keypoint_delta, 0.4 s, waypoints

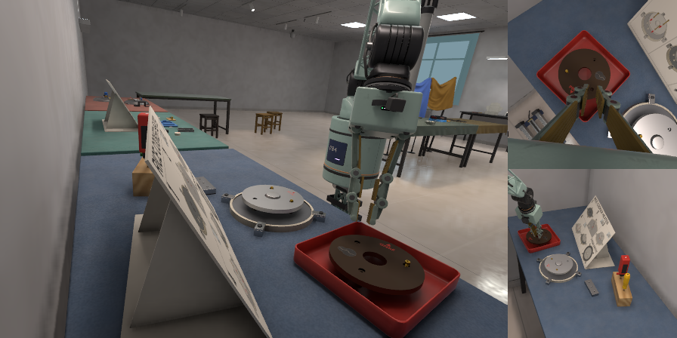R 244 234 514, -11 95 -30, -95 -1 31, 21. Camera 336, 2 30 95, 100 -8 0

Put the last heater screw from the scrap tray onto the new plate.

R552504428509497496507498490
